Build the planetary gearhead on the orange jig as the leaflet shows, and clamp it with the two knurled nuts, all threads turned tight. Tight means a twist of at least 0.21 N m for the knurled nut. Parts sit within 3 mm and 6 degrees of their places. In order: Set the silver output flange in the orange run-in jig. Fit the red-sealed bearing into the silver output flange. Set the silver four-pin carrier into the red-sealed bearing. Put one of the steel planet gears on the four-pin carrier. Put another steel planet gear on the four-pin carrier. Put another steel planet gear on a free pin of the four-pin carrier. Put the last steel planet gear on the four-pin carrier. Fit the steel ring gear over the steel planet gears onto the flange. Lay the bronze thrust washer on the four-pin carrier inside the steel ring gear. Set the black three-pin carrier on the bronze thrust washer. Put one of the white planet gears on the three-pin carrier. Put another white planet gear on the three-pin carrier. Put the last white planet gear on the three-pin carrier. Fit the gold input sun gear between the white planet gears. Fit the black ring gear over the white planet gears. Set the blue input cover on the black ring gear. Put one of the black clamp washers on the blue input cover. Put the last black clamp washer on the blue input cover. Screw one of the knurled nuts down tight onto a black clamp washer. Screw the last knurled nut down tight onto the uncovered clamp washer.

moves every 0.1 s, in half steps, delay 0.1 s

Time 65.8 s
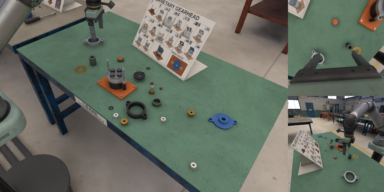C545 R445638503499600499487499401104e417561419

R459534593502474498500
R459540593502472500500
R464552586500476500500
R468564576500480500500
R476568555502488500500
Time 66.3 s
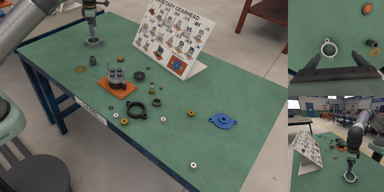C545 R434651527500600499511499401104e415577441

R488564533502494498500
R494546513
R497530504
R502516500
R502508500
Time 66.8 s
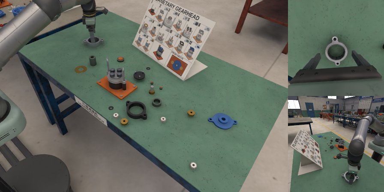C545 R433663532500600500513500401104e415583445

hold
hold
hold
R498508498
R496516497500498500500
R498522498
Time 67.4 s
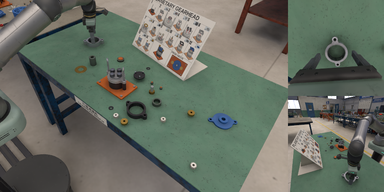C545 R433664532500600500513500401104e415584445

R498524498500498500500
R500524500
R500518500
R500510500
hold
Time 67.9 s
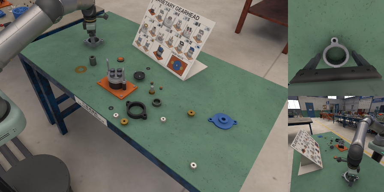C545 R432670531500600500515500401104e416586446

hold
R500500500500500500464
hold
hold
hold
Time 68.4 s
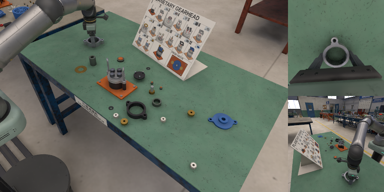C545 R432670531500600500515500401082e416586446

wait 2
R502484500
R503466496
R509438479500502500500
R518418458500508500500e512452455
R530416439500516500500e514442437
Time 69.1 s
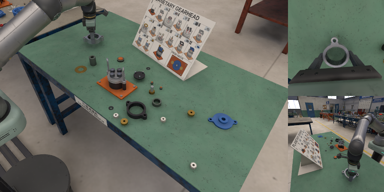C545 R434659527500600500512500401082e417579440

R536428424500522500500e509436431
R537440416500526500500
R540448411500528502500
R543454407500528502500
R545460405500528500500
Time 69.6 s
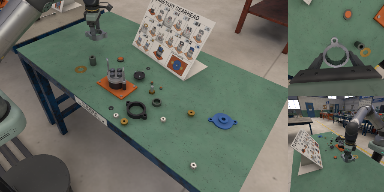C545 R444644506500600500491500400082e418565424

R545460405498528500500
R543460405498528500500
R543460405500528500500
R543460405500528500500
R545460407500528500500
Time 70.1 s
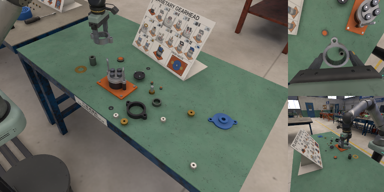C545 R457633477500600500462500408082e413551401

R545462407500528500500
R543464405498528500500e483480447
R543468405498526502500e484484451
R545480403500524500500e486486456
R545494407500522500500
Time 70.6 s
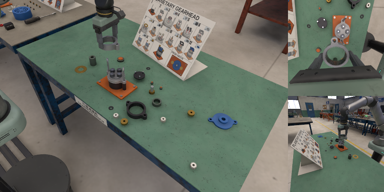C545 R469625451500600500439500420082e408545387

R534518424500514500500
R523536449500506500500
R512536473
R505524491
R500512500
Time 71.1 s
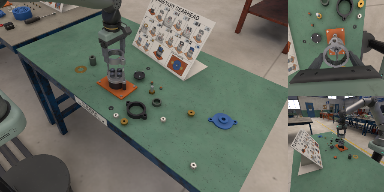C545 R475633438500600500434500425082e409546382

R498504502
R500500500
R500498500
hold
hold
hold
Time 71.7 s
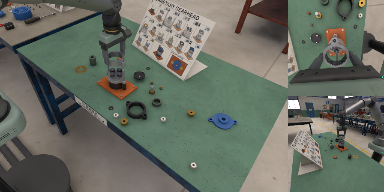C545 R474634438500600500434500425082e410546382

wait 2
R498502500
R498508500
R500510500
R500508500
R498508500
R498508500
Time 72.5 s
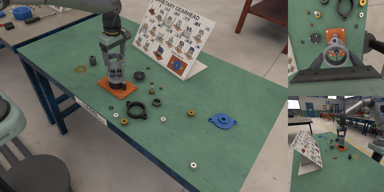C545 R474637438500600500434500425082e411547382

hold
hold
hold
hold
R500514500
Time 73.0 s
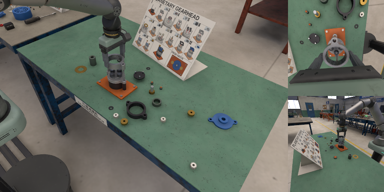C545 R474638438500600500434500425082e411547382

R500532500
R500540500
R500536500
R500536500
R500536500
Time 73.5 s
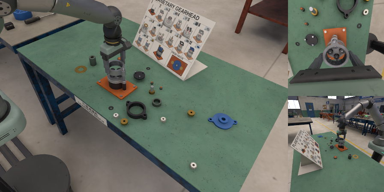C545 R474649438500600500434500425082e415550383

R500526500
R500516500
R500510500
R500506500
hold
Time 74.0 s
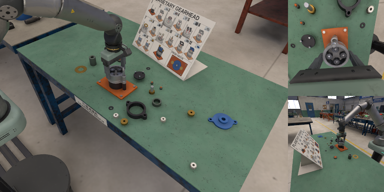C545 R474654438500600500434500425082e417552383

R500500500
hold
hold
R500502500500500500510
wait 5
R500486500
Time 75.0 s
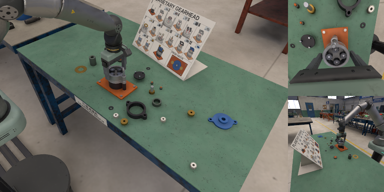C545 R474654438500600500434500425092e417552383

R498468502
R489448507
R474438515
R450450530
R425474544e462472513
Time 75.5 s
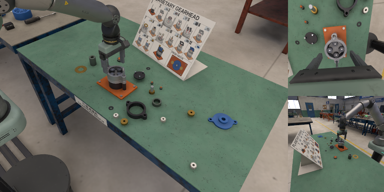C545 R470642441500600500434500425092e409546384

R414498553
R412514553500500500477
R410524554
R412528553
R414534551
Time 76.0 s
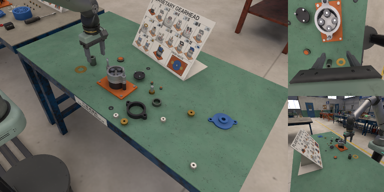C545 R446645456500600500434500425069e401541391

R417538549
R425552544
R438568538
R460572525
R480566511
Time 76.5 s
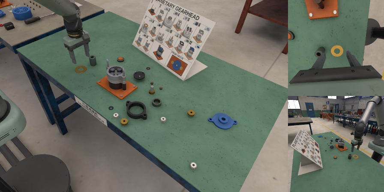C545 R428657467500600500434500425069e402543400

R494548503e526522518
R498530502
R500514500
R500506500
R500502500
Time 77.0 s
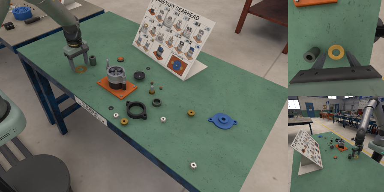C545 R425669469500600500434500425069e407547406

hold
hold
R500506500500488500500
R500510500500476500500
R500512500500476500500
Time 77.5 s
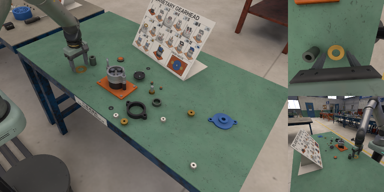C545 R425670469500600500441500419069e409548406

R500512500500482500500
R500512500500490500500
R500510500
hold
hold
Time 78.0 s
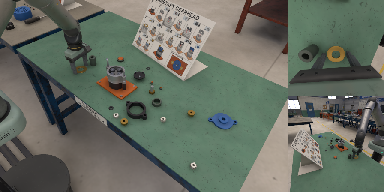C545 R425673469500600500449500414069e411550406

R500502500500500500478
hold
hold
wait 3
R500488500
R502470498
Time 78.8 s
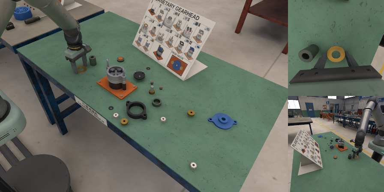C545 R425673469500600500449500414060e411550406

R509444493
R518422488
R531412482500504500500
R544414474500506500500
R555422467500508502500
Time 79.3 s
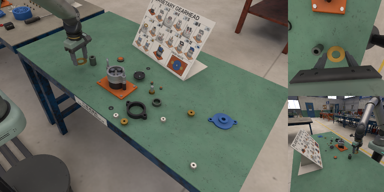C545 R430654465500600500447501415060e402542396

R562428462500508502500
R568436461498508500500
R572442457498508500500e500498470
R577446456500508500500
R577448452500506500500
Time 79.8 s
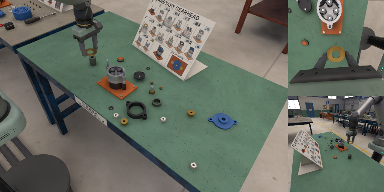C545 R448635454500600500441500419060e400540387

R577452454500506500500
R577458454500508500500
R570484459500508500500
R559516466498506498500
R544554474498504498500
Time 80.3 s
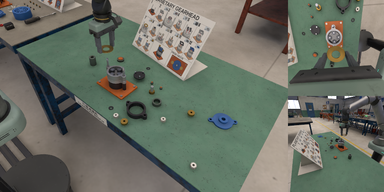C545 R469626442499600500436500424060e406543383

R528580484
R515580492
R506566497e529522496
R500544498
R500526500
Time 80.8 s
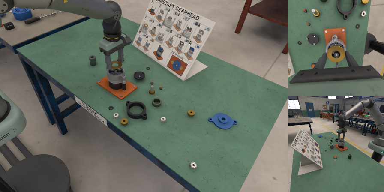C545 R474645438500600500435500424060e414550382

R500512502
R500506500
hold
R500500500
hold
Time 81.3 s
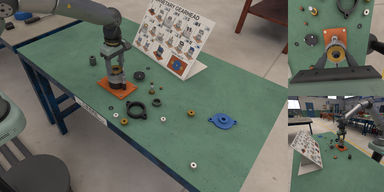C545 R474648438500600500435500424060e415550382

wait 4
R500506500
R500512500
R500512500
R500510500
hold
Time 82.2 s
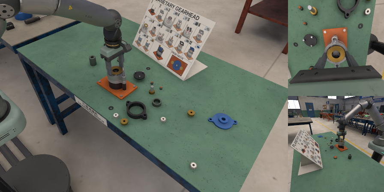C545 R474650438500600500435500424060e416551382

hold
hold
R500502500500500500510
R500502500500500500508
hold
hold
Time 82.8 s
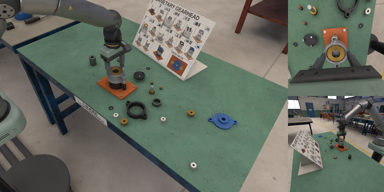C545 R474650438500600500435500424069e416551382

hold
hold
R500490500
R504476501
R521462511500504500500
R538458521500510500500
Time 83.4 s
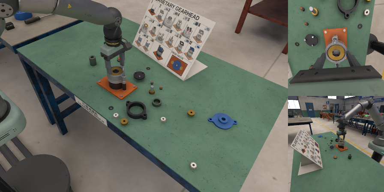C545 R476645439500600500434500425068e415550383

R551474529500514500500
R554492532500516500508
R545502526500514500500
R532504518500510500500
R536510519500510500500
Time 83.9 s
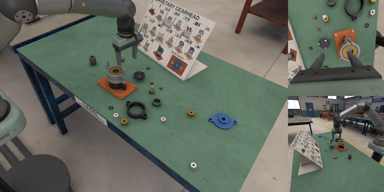C545 R488642446500600500425500434076e423558390

R547524526500514500500
R553546529500518498500
R547564528500518498500
R532566518500512500500
R515556508
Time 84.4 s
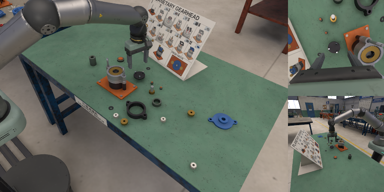C545 R500655453499600500416499445076e432572399

R504536503
R500522502
R500512498
R500508498
R500504500
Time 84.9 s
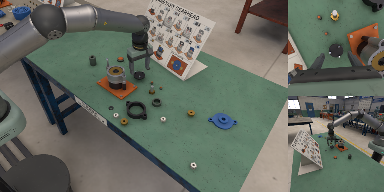C545 R501661453500600500416500445076e434575399

hold
hold
R500508500
R500516498
R500522498
R500524500e509514495
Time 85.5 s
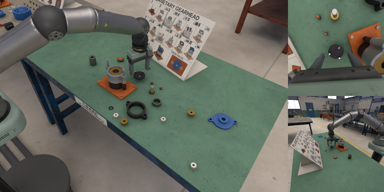C545 R501664453500600500416500445076e435576399

R500522500
R500518500
R500510500
hold
R500500500
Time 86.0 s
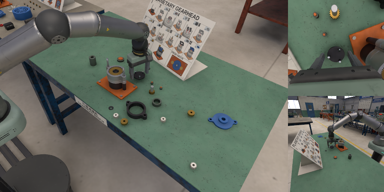C545 R501668453500600500416500445076e436578399

R500500500500500500466
hold
R500500500
hold
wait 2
R500486500
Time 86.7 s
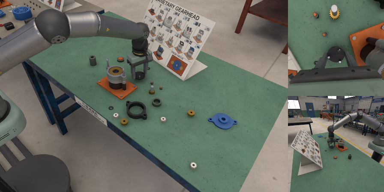C545 R501668453500600500416500445057e436578399

R500470500
R494442497
R487420494500498500500
R474408486500490500500
R463412477500482500500
